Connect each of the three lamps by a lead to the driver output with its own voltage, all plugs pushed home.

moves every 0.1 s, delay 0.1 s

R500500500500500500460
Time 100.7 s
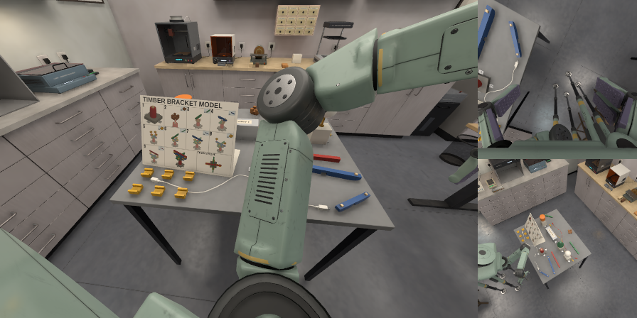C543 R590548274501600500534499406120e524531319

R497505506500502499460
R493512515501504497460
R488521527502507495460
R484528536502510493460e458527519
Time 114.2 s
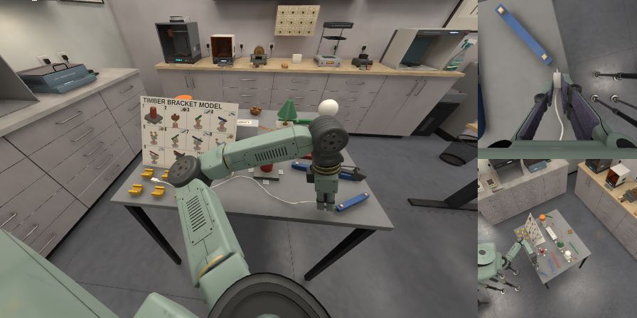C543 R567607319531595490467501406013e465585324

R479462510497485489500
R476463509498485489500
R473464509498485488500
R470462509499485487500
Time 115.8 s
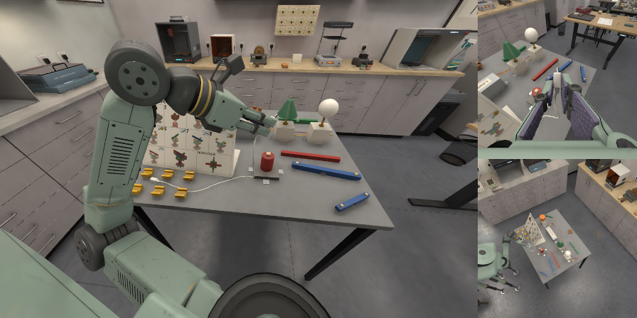C543 R512545332576551540547500411013e428593284

R459463506507486489500
R457462507508485490500
R458462507508485490500
R458463507509485491500
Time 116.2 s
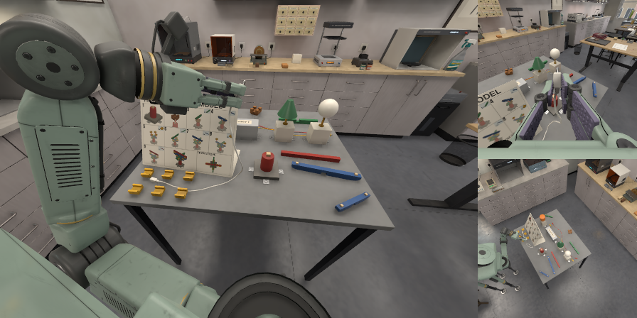C543 R495529334573534559563500423013e424592276

R458463507509486491500
R457462507510486492500
R457462508510485492500
R457462508511485493500
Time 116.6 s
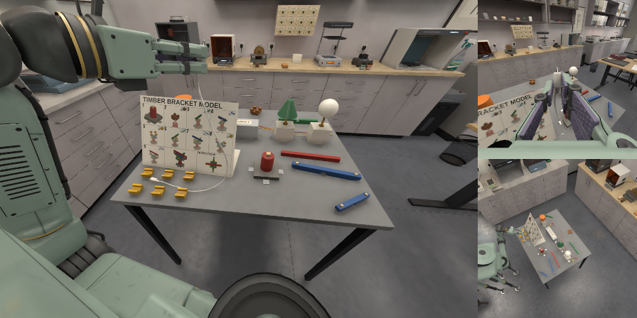C543 R478514337562517576577500437013e422590270

R458463508511485493500
R458462508511485494500
R460461507511485494500
R461460507511485495500
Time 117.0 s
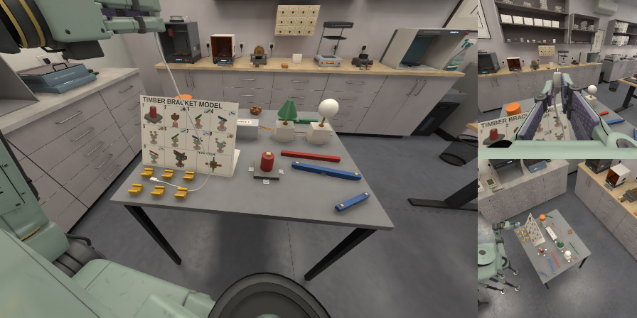C543 R460498340546500589589500454013e421586267

R463460506511485496500
R465459505511486496500
R466458505511486497500
R468457504511486497500
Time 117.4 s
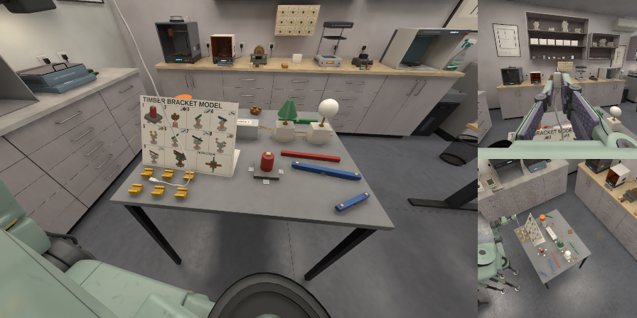C543 R445482343527484595596500473013e420580265

R472457503511486498500e502480504
R475456502511487499500
R477455503510488499500
R478454503509488499500
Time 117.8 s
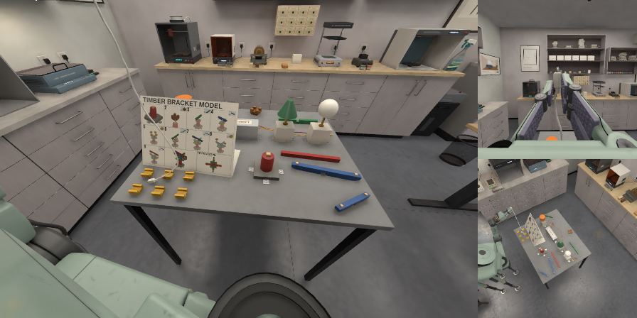C543 R432464344509469595600500491013e421571266

R481454502508489500500
R483454502508490500500
R484454503507490500500
R486458503506491500500
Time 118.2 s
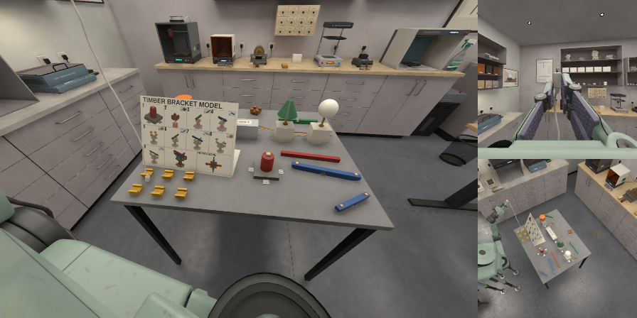C543 R424445345494459591600500506013e423558268

R490462503506493501500
R494469502505494501500
R496474502504495500500
R500481500503496500500
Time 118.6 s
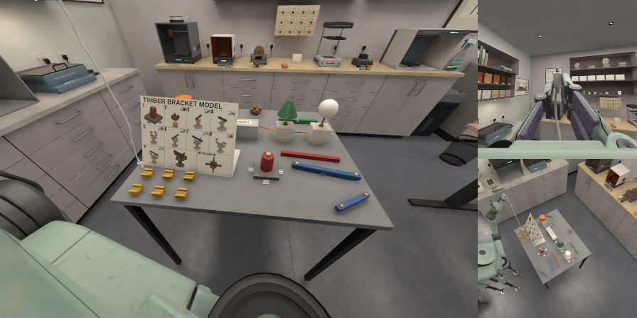C543 R419429346486452586599500517013e428546270

R502488500502497500500
R502493500502498500500
R502496500
hold
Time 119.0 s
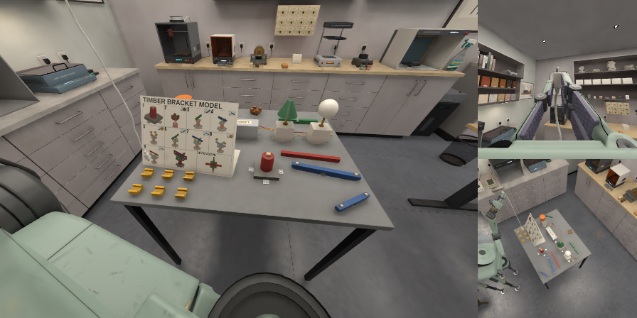C543 R419423346481449584598500521013e430542270

hold
hold
hold
hold
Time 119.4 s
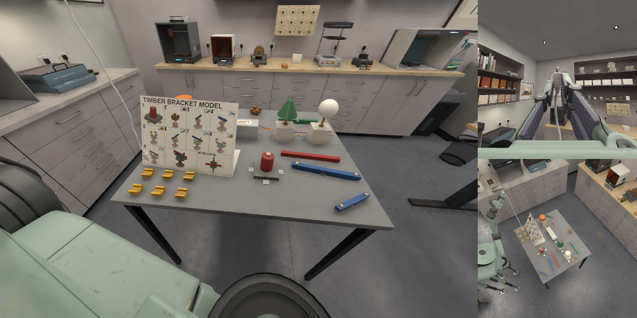C543 R420423346481448584598500521013e430542271

hold
hold
hold
hold
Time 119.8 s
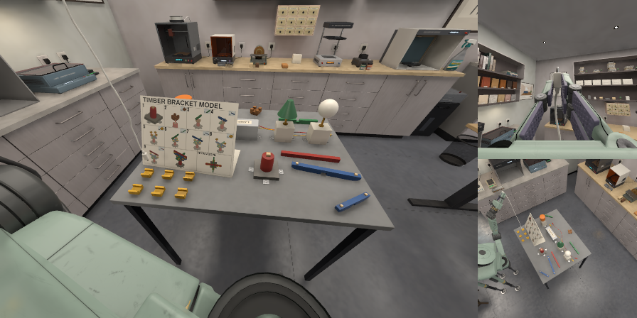C543 R420423346481449584598500521013e430542271

hold
hold
hold
hold
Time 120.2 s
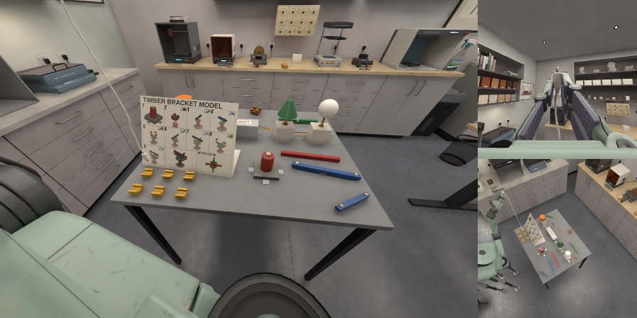C543 R420423346481449584598500521013e430542271

hold
hold
hold
hold
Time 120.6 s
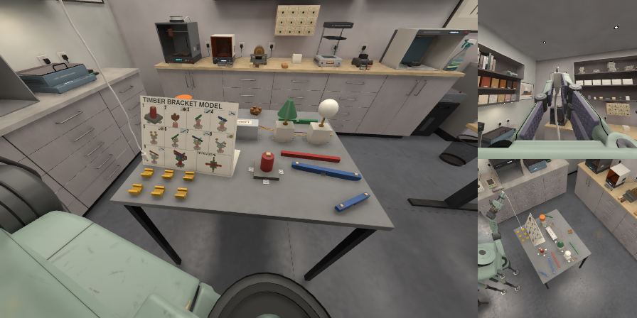C543 R420423346481449584598500521013e430542271

B500499500
B501497500
B502494500
B503490500
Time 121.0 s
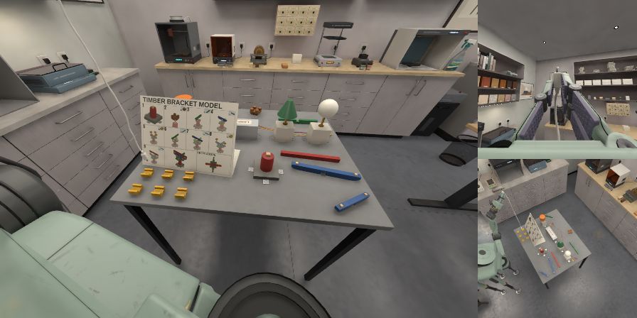C543 R420423346481449584598500521013e430542271

R501500500500499500500 B504487500
R501499499 B505483500
B506480500
B507477500
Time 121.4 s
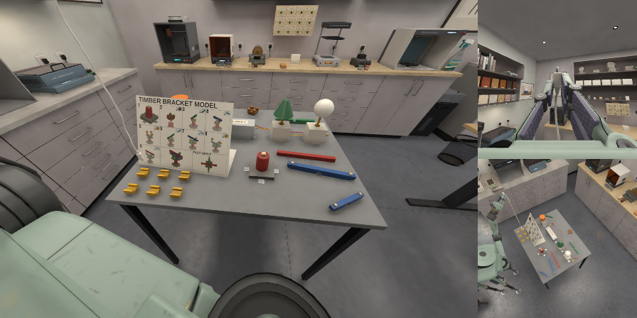C543 R420423346481449584598500522013e430542271

B508474500
B508471501
R501500500 B509469501
B510466500
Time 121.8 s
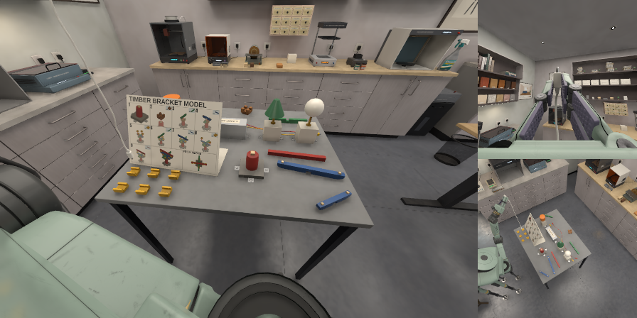C543 R420423346481449584598500522013e430542270

B511464500
B511461500
B512459501
B513458500
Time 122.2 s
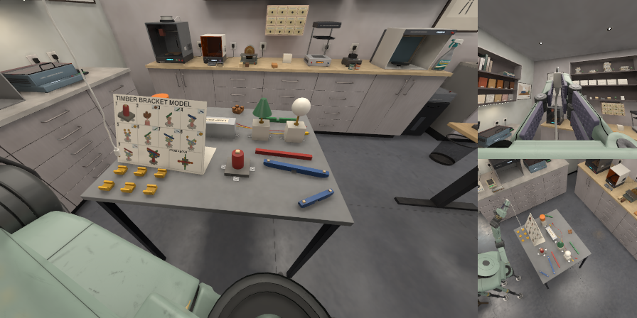C543 R420423346481449584598500522013e430542270

B513457500
B513456500
B514453501
B514453501
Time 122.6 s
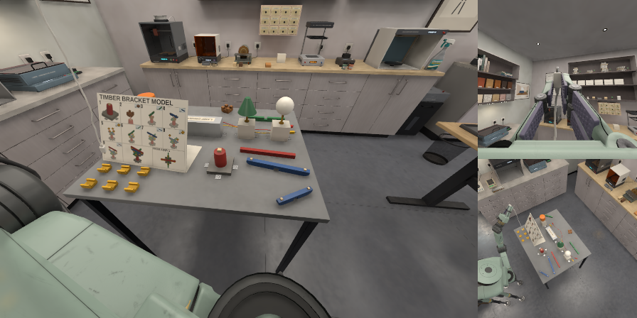C543 R419423346481449584597499522013e431542270

B514452501
B514451500
B514452500
B514452500
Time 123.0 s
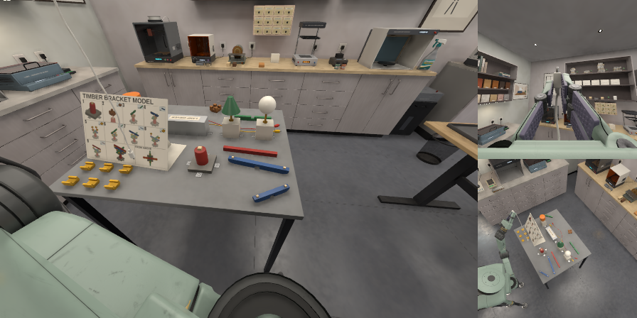C543 R420423346481448584598500522013e430542271

B514453501
B514453501
B514454501
B514455500
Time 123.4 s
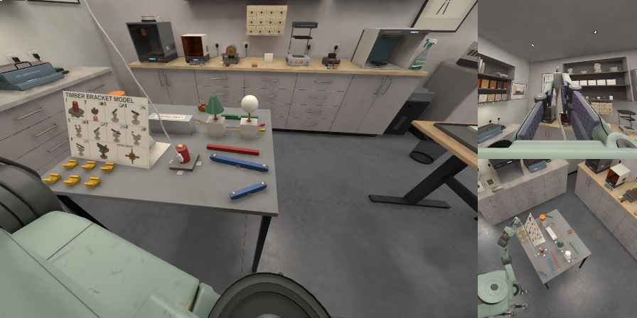C543 R420423346481449584598500522013e430542271

B513456500
B512459500
B511461500
B511462500
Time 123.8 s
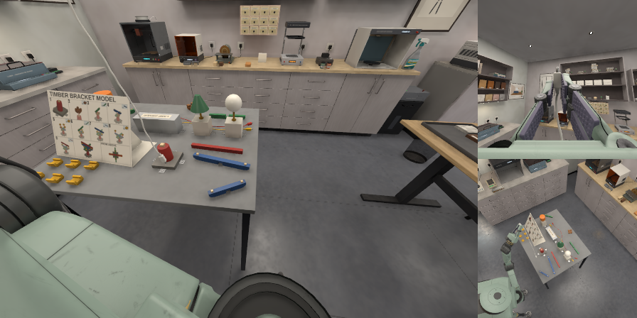C543 R420423346481449584597500522013e430542271

B511465501
B510466501
B509470500
B508472500
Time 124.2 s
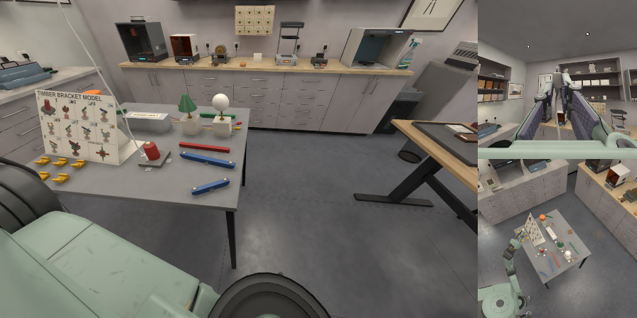C543 R420423346481449584598500522013e430542270

B507476500
B507478500
B506482500
B505485500
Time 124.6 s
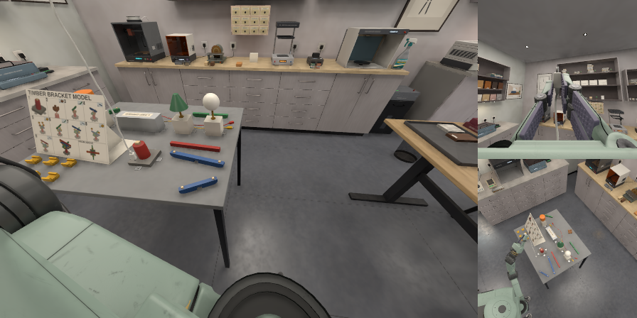C543 R420423346481448584597500522013e430542271

B503488500
B502491500
B501495501
B501497500
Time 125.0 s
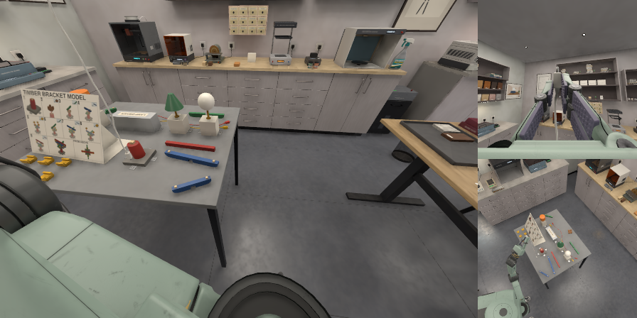C543 R420423346481449584597500522013e430542271

B504496500
B510490500
B518483501
B524476500
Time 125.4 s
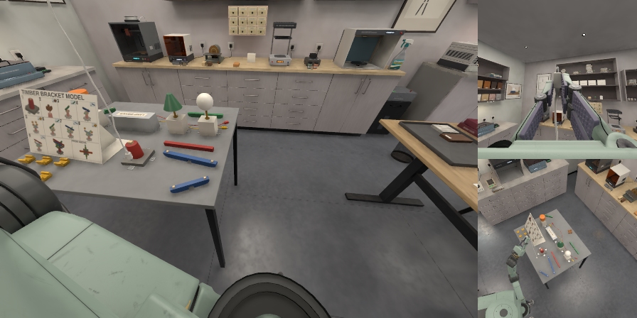C542 R419423345481449584598499522013e431542271

B529471500
B534466501
B538462501
B541459501
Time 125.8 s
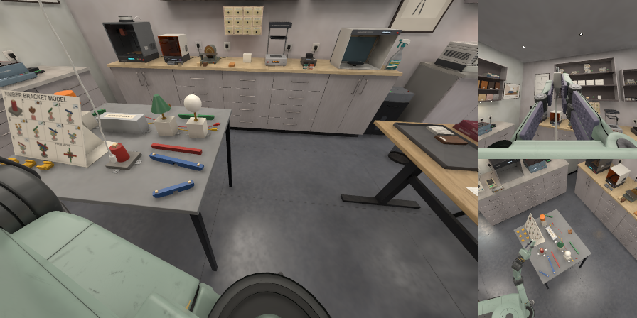C542 R420423346481448584598500522013e431542271

B543457501
B544456501
B543457500
B541458500
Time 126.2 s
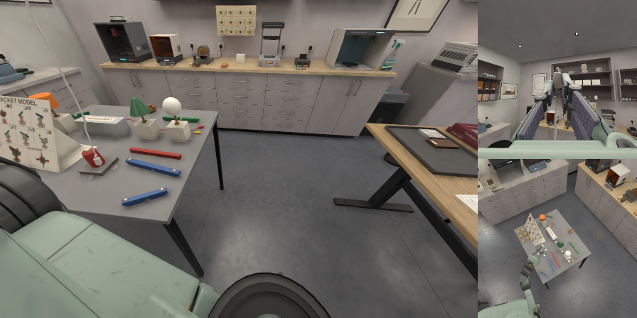C543 R420423346481449584598500522013e430542270

B540460501
B536464501
B532469501
B527473500
